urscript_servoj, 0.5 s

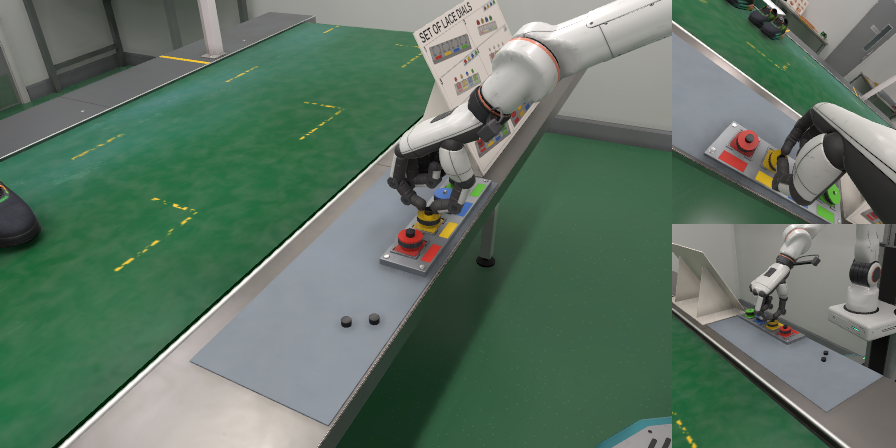R joints -13 4 115 -13 28 1, 621 143 38, 0 0 -100, 99 16 0, 0, tips 24 50 155, 26 79 157, 9 63 93, -14 59 83, -31 58 75. Torso joints 312. Camera 183 839 551, 57 -61 -55, -76 -65 -6
servoj([-0.2287, 0.0694, 1.9995, -0.2247, 0.4955, 0.0173])
rq_move(255)
set_thumb([0.024, 0.050, 0.155])
set_index([0.026, 0.079, 0.157])
set_middle([0.009, 0.063, 0.093])
set_ring([-0.014, 0.059, 0.083])
set_little([-0.031, 0.058, 0.075])
set_torso([0.312])

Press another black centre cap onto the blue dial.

servoj([-0.2285, 0.0700, 2.0004, -0.2244, 0.4946, 0.0180])
rq_move(234)
set_thumb([0.024, 0.040, 0.155])
set_index([0.024, 0.090, 0.156])
set_middle([0.009, 0.061, 0.097])
set_ring([-0.014, 0.058, 0.086])
set_little([-0.030, 0.056, 0.078])
